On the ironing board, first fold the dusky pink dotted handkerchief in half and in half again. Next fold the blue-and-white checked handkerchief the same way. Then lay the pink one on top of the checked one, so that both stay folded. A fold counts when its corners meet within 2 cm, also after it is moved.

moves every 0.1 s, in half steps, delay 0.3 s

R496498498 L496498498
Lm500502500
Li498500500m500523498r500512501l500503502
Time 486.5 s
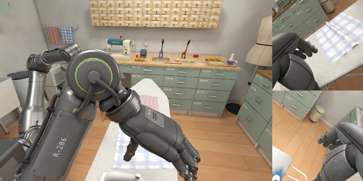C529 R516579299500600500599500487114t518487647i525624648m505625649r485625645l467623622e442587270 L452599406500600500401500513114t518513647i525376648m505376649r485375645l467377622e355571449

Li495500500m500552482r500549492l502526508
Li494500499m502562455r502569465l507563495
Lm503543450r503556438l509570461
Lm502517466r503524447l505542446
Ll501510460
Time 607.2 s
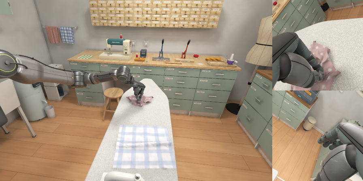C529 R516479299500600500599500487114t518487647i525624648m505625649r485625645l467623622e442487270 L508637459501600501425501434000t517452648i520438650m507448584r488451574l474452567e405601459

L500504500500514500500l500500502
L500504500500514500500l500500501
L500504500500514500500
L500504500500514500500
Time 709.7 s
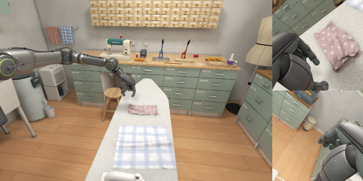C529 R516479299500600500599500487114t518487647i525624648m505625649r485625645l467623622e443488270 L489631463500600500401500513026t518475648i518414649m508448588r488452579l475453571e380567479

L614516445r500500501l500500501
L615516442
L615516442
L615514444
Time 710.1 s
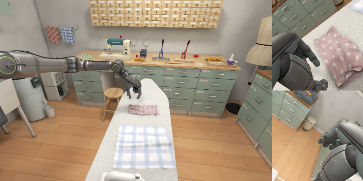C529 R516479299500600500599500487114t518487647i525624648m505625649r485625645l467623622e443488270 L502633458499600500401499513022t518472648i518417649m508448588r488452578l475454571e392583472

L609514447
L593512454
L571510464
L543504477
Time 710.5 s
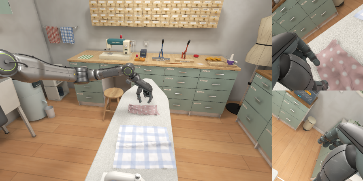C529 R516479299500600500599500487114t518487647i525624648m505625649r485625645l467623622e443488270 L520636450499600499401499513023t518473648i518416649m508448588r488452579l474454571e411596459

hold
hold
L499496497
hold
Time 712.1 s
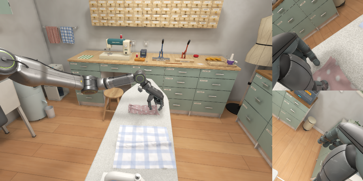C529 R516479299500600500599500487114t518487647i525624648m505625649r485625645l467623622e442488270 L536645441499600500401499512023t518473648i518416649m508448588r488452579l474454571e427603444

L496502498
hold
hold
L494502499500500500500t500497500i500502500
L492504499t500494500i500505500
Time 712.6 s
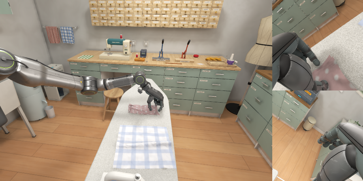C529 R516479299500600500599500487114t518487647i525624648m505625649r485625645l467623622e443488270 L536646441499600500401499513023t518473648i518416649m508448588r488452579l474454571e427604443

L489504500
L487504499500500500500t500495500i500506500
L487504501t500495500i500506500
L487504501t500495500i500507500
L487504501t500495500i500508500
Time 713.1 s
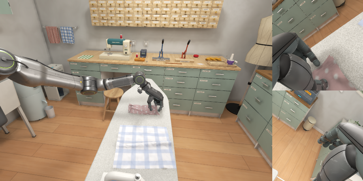C529 R516479299500600500599500487114t518487647i525624648m505625649r485625645l467623622e442488270 L535646441500600500401500513019t518470648i518418650m508448588r488452579l474454571e426604443

L487504501t501495500i501508500
L487504501t500494499i501509499
L486506502t500494500i501510499
L486506502i501509499
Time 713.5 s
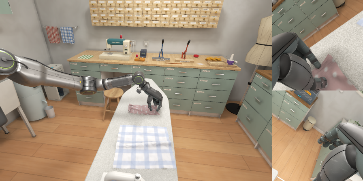C529 R516479299500600500599500487114t518487647i525624648m505625649r485625645l467623622e442488270 L534646441500600500401500513011t517465648i518423650m508448588r488452579l474454571e425604444

L486504502t500496500i501508499
L484504502t500495500i501508499
L487504501t500495500i501507499
Lt500495500i501507498
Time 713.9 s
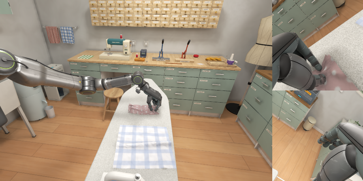C529 R516479299500600500599500487114t518487647i525624648m505625649r485625645l467623622e442487270 L533646441501600500401501513000t518458648i519431650m508448588r488452579l474454571e423605445

L491504500t500495500i501504499
Lt500494500
Lt500494498i501510497m500500499r500500499
L496500500t501489496i503516495m500500496r500500497l501499497
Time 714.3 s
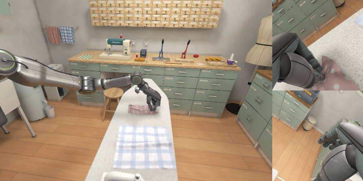C529 R516479299500600500599500487114t518487647i525624648m505625649r485625645l467623622e442487270 L532646441500600500401500513000t518453649i519435650m508448588r488452579l474454571e422605446

L496496500t501485494i503521493r500500496
L491486500m500500496l501499497
L487474501m500500496r500500497l501500497
L485464500m500500496r500500497l500500497
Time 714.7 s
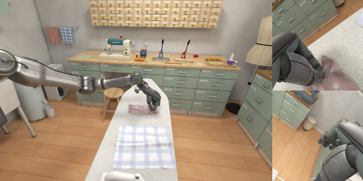C529 R516479299500600500599500487114t518487647i525624648m505625649r485625645l467623622e442487270 L532646441500600500401500513000t518451649i519434651m508448587r488452577l475453570e422605446

L485462500m500500496r500500497l500500497
L487472499m500500496r500499497l500499497
Lm500500496r500499497l500499497
L496492498r500499497l500499497
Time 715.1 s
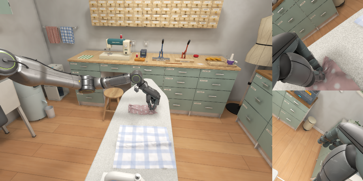C529 R516479300500600500599500487114t518487647i525624648m505625649r485625645l467623622e442487270 L530644442500600500401500513000t518452649i519436650m508448581r488452573l475452566e421604448

Lm500499498r499499497
Ll500499498
Lm500499499r499498499l500499499
L495494498m500499499r500498499
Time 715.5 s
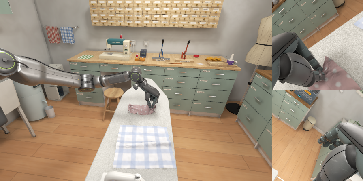C529 R516479299500600500599500487114t518487647i525624648m505625649r485625645l467623622e442488270 L529641442500600500401500513000t518452649i519436650m508448576r489452569l474451562e420602449

L485480500
L473466501
L459456504
L449454506500500504500
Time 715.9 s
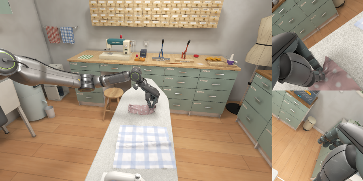C529 R516479299500600500599500487114t518487647i525624648m505625649r485625645l467623622e443488270 L529640441500600500401500513000t518452649i519436650m508446575r488449567l474450560e420602449

L438458507501500512500
L433464508501500518500
L431474507502500521500
L438478507502500521500
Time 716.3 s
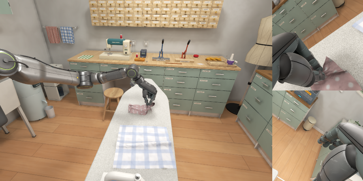C529 R516479299500600500599500487114t518487647i525624648m505625649r485625645l467623622e442488270 L523634442499600501401499513000t518452649i519436650m508446575r488449567l474450560e416599454

L456486505
hold
L489494500500500504500
hold
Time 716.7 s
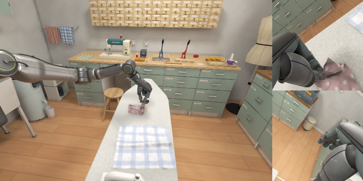C529 R516479299500600500599500487114t518487647i525624648m505625649r485625645l467623622e442488270 L513631444489599502401489512000t518453649i519436650m508446575r488449567l474450560e412594459

hold
hold
L483504499503500512500
L471510502504500526500
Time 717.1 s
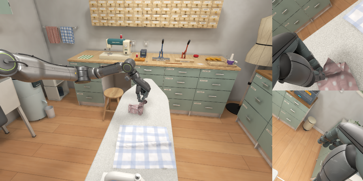C529 R516479299500600500599500487114t518487647i525624648m505625649r485625645l467623622e442488270 L511630444486599502402486512000t518453649i519436650m508446575r488449567l474450560e412593460

L459518504505500537500
L459522504507500544500
L462528501506500542500
L467532501506500540500
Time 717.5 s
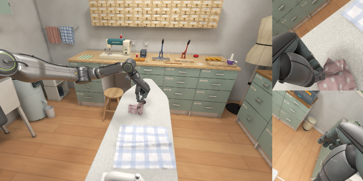C529 R516479299500600500599500487114t518487647i525624648m505625649r485625645l467623622e443488270 L508631444479598503403479512000t518453649i519436650m508446575r488449567l474450560e413593460

L474536499506500536500
L478536499506500531500
L486524498504502521500
hold
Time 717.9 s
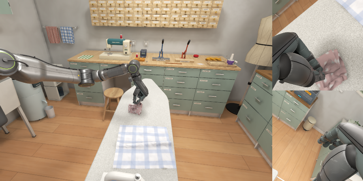C529 R516479299500600500599500487114t518487647i525624648m505625649r485625645l467623622e443488270 L502636445458591505410458511000t518453649i519436650m508446575r488449567l474450560e419596455

L495502498
hold
hold
L510490498
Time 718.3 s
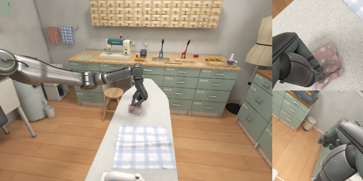C529 R516479299500600500599500487114t518487647i525624648m505625649r485625645l467623622e443488270 L500640445448585507416448511000t518453649i519437650m508446575r488449567l474450560e424598449

L521486496
L528488495
L529496493
L522510494
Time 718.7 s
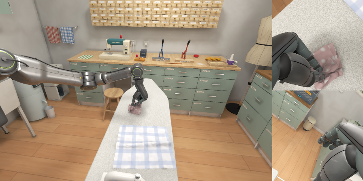C529 R516479299500600500599500487114t518487647i525624648m505625649r485625645l467623622e443488270 L500639445448585507416447511000t518453649i519437650m508446575r488449567l474450560e424598449

L513520495
L505518498
hold
hold
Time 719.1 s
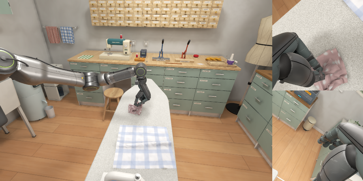C529 R516479299500600500599500487114t518487647i525624648m505625649r485625645l467623622e443488270 L505639445448585507416447511000t518453649i519437650m508446575r488449567l474450560e429598446

hold
L497498497
hold
hold
hold
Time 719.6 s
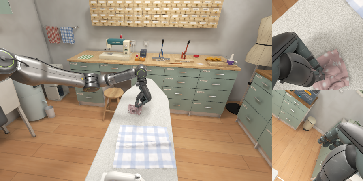C529 R516479299500600500599500487114t518487647i525624648m505625649r485625645l467623622e442488270 L506642445448585507416447511000t518453649i519437650m508446575r488449567l474450560e430599445

L487494499499498502500
L478492501
L471488502501500503500
L468488503501500503500
hold
L485492500
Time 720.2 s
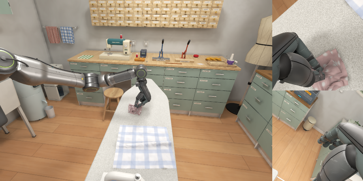C529 R516479299500600500599500487114t518487647i525624648m505625649r485625645l467623622e443488270 L505642444447585506416447511000t518453649i519437650m508446575r488449567l474450560e429599445

hold
L496496498
hold
hold
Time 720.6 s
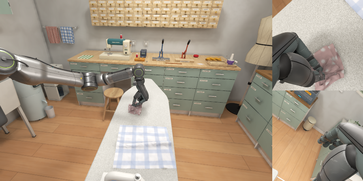C529 R516479299500600500599500487114t518487647i525624648m505625649r485625645l467623622e442488270 L501640445446584507416446510000t518453649i519437650m508446575r488449567l474450560e426599447

L496496500
L494494499t501489496i502512496m500501503r500501502l501501502
Lt500499498i500501498m500502508r500501505l501502504
L494492499t500506499i499490501m500500509r500501507l501503508
L494492499t500507499i499492499m500500507r500501505l500501505
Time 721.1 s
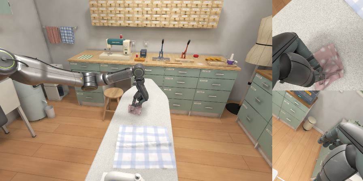C529 R516479299500600500599500487114t518487647i525624648m505625649r485625645l467623622e443488270 L501640445446584507417446510000t518453649i519437650m508446575r488449567l474450560e426599448

L496490498t500506500m500500503l500501502
L506480496i500499499m500500503r500500502l500500502
L519468496r500500502
L528460497500498496500m500500502r500500502l501500502
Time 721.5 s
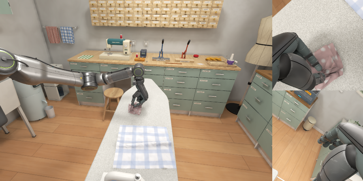C529 R516479299500600500599500487114t518487647i525624648m505625649r485625645l467623622e443488270 L500640445446584507417446510001t518457648i519430650m508447584r488451574l474453567e426598448

L528462501500496489500r500500502l501500502
L520468504501492478500t500499500m500501501
L511476509500490470500r500501502
L501482512499486462500
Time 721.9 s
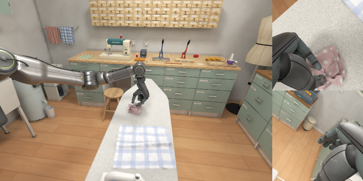C529 R516479299500600500599500487114t518487647i525624648m505625649r485625645l467623622e443488270 L502636445446584506416446510004t518460648i519429649m508447587r488451576l474453569e428596447

L499486513497486457500
L496488514498484455500
L496490514498484455500
L496492514498484455500
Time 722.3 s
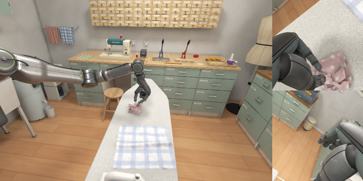C529 R516479299500600500599500487114t518487647i525624648m505625649r485625645l467623622e443488270 L506633446458591505410457506003t518459648i519429649m508448588r488452578l475453571e424595452

L496494514498486455500
L497494512497488462500
L496494509499490469500
L497494503498492479500
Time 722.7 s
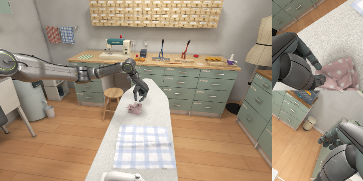C529 R516479299500600500599500487114t518487647i525624648m505625649r485625645l467623622e443488270 L507632449480598502402480498003t518459648i519429649m508448588r488452579l475453571e410593461

L497496501
hold
hold
hold
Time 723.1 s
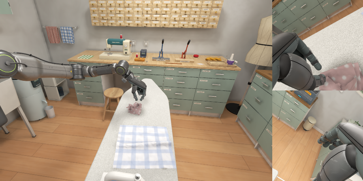C529 R516479299500600500599500487114t518487647i525624648m505625649r485625645l467623622e442487270 L508632450498600500400498492003t518459648i519429649m508448588r488452579l475453571e400591467

hold
L493508475500502500500
L492518455
L492530448500502504500
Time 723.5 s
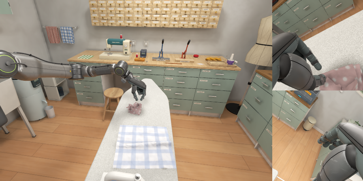C529 R516479299500600500599500487114t518487647i525624648m505625649r485625645l467623622e443488270 L508632451500600500400500491003t518459648i519429649m508448588r488452579l475453571e399591467

L496534459501502507500
L499536473499500513500
L499536487498500514500
L501536494499500517500
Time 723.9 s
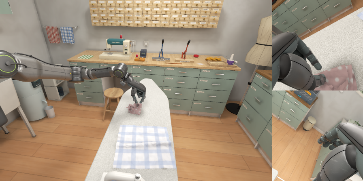C529 R516479299500600500599500487114t518487647i525624648m505625649r485625645l467623622e443488270 L507635445499600500400499492003t518459648i519429649m508448588r488452579l475453571e399594465

L502536496498500519500
L503534499498500519500
L501534498499500517500
L501522498501500513500
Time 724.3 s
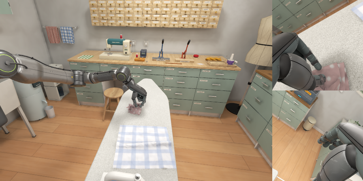C529 R516479299500600500599500487114t518487647i525624648m505625649r485625645l467623622e443488270 L507641443491600499401491492003t518459648i519429649m508448588r488452579l475453571e403600460

L499512497
L498504499501500503500
Lt500496499i500502500m500500499r500500499l500500499
Lt501491497i501506498m500500496r500500496l500500497
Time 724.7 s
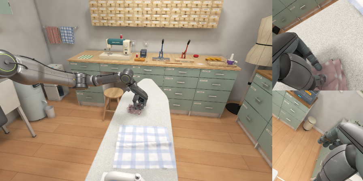C529 R516479299500600500599500487114t518487647i525624648m505625649r485625645l467623622e443488270 L508646443482598498402482492001t518459648i519431648m508448588r488452579l475453571e408603456

Lt501490497i501508498l501500497
Lt501494499i501504499m500500496r500500496l501499497
L496498498t500498500m500500496r500500497l501499497
Lt500499500i500499500m500500496r500500497l500499497
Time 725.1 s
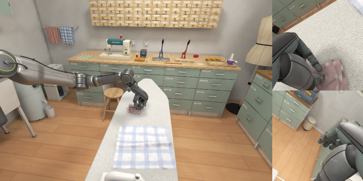C529 R516479299500600500599500487114t518487647i525624648m505625649r485625645l467623622e443488270 L508646443482598499402482493000t518453646i520436647m508448586r488452576l475453569e409604455

Lt500501501i500499501m500500496r500499497l500500497
Lt500502501i499498501m500500497l500499498
L495500498501500498500t500503501i499496501m500499498
L489502500501500494500t499518503i498481504m500500502r499500502l500500502
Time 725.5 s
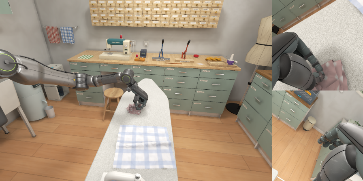C529 R516479299500600500599500487114t518487647i525624648m505625649r485625645l467623622e442488270 L508646443482598499402482492000t518452646i520436647m508448581r489452572l475452565e409604455

L483502499500502489500t499540503i497459504m499499505r499500504
L478502499501502487500t500548500i497452502m499500506r500501504l501503504
L478506499500502489500i498448499m500499505r500500502l501502504
L480512500500500491500t500517497i500451494r500500502l500501504
